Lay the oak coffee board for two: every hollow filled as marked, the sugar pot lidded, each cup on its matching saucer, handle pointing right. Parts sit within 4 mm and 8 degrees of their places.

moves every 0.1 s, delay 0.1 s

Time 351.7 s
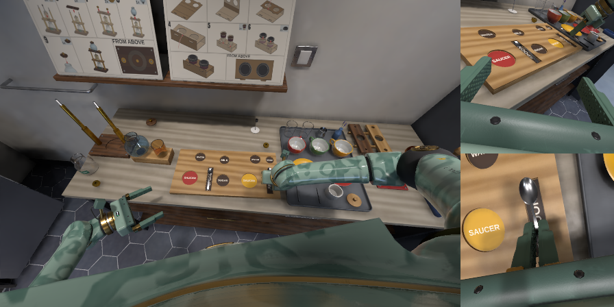C555 R545667335503592539600500493006e602579297 L436652306581520556558488420110e404604215

R500500500
hold
R501501501498500500500
R501502501495501500500
R500503502491501501500
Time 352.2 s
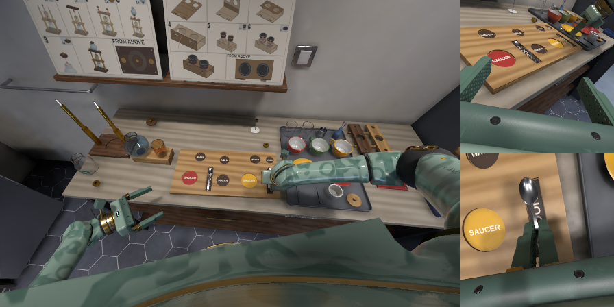C555 R545667336502592538600500493006e602578298 L436652306581520556558488420110e404604215

R500504503488500501500
R500505502487500501500
R500506500488500501500
R500507499492500501500
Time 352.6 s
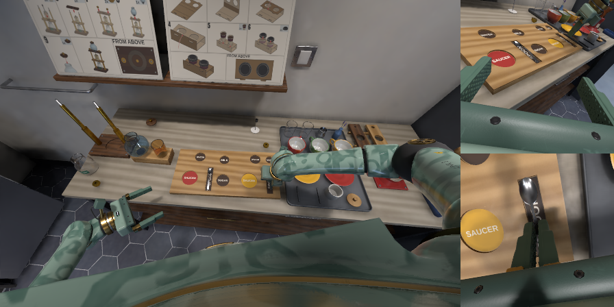C555 R545670337501598522600500492006e599576301 L436652306581520556558488420110e404604215

R500508499496500500500
R500507499
R500505500
hold
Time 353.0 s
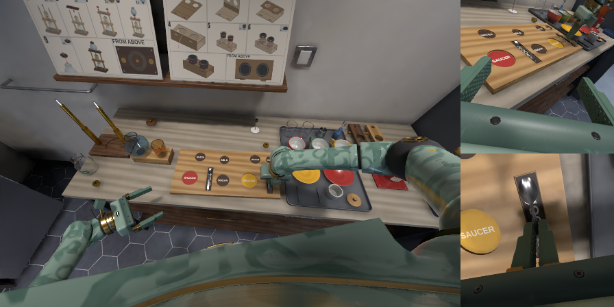C555 R545673336501599516600500492006e598577302 L436652306581520556558488420110e404604215

hold
hold
R501500500500500500510
R501500500500500500507
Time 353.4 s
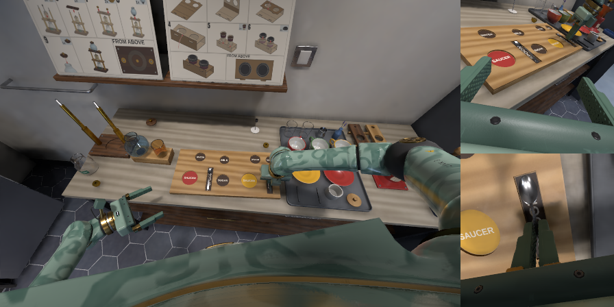C555 R545673336501599516600500492006e597578302 L436652306581520556558488420110e404604215

hold
hold
R500495499
R501487498
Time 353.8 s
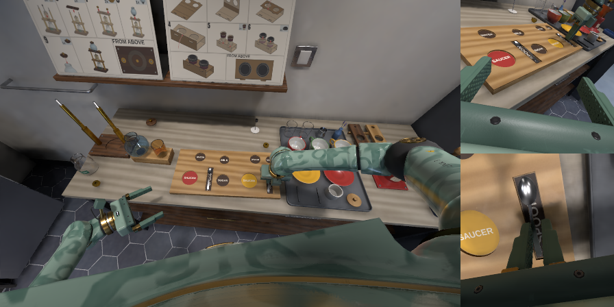C555 R545673336501599516600500492013e597578302 L436652306581520556558488420110e404604215

R507477497501504502500
R518469495502511505500
R527470493504518508500
R531480493505524510500
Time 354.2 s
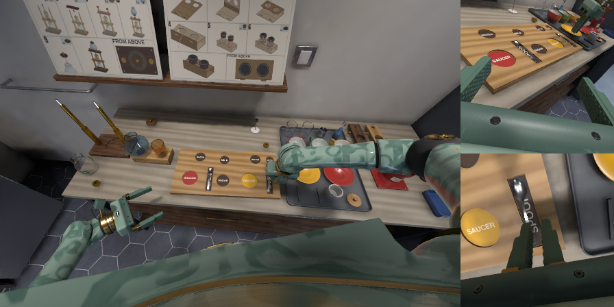C555 R550663335498598519598505483013e605573300 L436652306581520556558488420110e404604215

R531491493506527512500
R528498496507527513500
R526501497508527512500
R525503498508527512500
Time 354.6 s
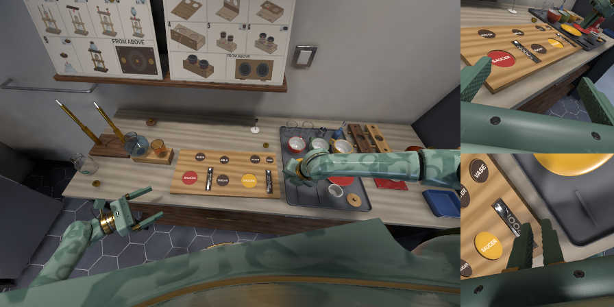C555 R562659333491595530583524449013e619567289 L436652306581520556558488420110e404604215

R523504499508527512500
R522505499509526511500
R521505498510526511500
R520505498510525511500
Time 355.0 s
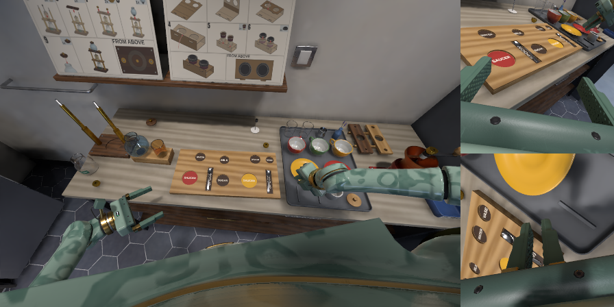C555 R573661332490587548549546426013e625568277 L436652306581520556558488420110e403604215

R521506498510525510500
R521508498510525510500e502509485
R520508497510524509500e500510486
R520508498510521508500e499511487
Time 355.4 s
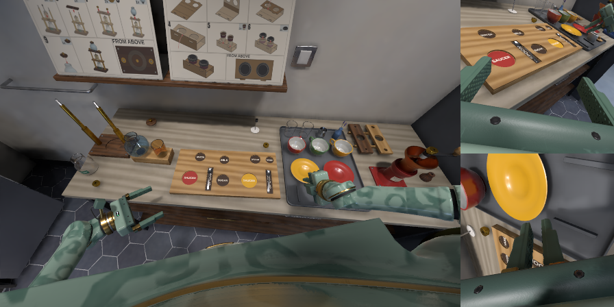C555 R581664331496580560518560422013e627570271 L436652306581520556558488420110e403604215

R517507497508517506500
R512506497506512504500
R506502498503507502500
R503501499
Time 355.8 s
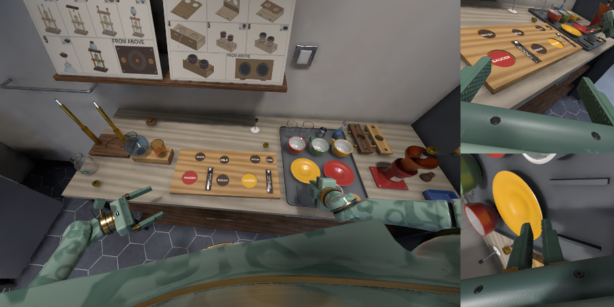C555 R587666330504573569496569427013e626574266 L436652306581520556558488420110e403604215

hold
hold
hold
R499503503
R499506507501500500500
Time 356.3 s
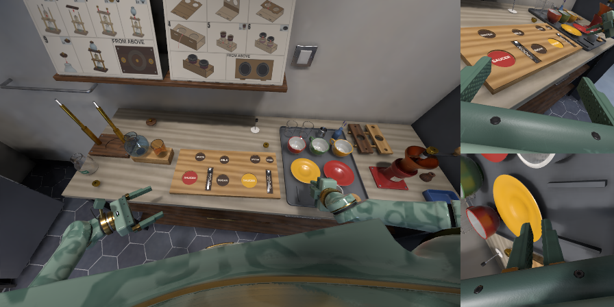C555 R587667331504573569496569427013e626574266 L436652306581520556558489420110e403604215

R499511511
R499515512
R500515511
R500513509
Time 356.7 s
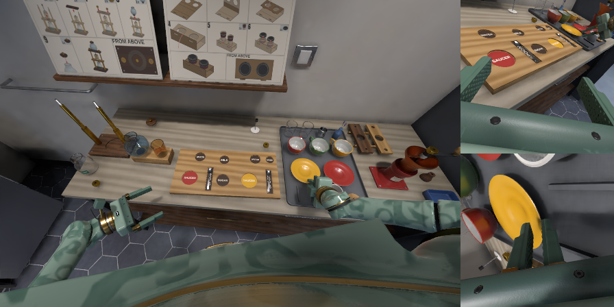C555 R587672335504572569495569428013e623578267 L436652306581520556558488420110e403604215

R500508506
R500505504
hold
hold
